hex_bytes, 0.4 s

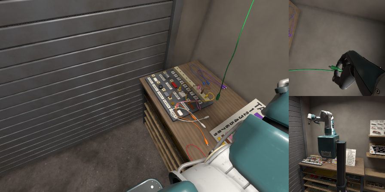R 298 13 477, 81 46 -37, 41 0 91, 2, tips 17 34 107, 19 56 108, 6 45 62, -11 43 55, -22 42 51. Base. Head -25 52. Camera 1593, 0 79 61, 100 0 0

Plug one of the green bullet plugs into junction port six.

800800800800800800FEB800800800800800800800800800800800800800800800C3B7767FC800800
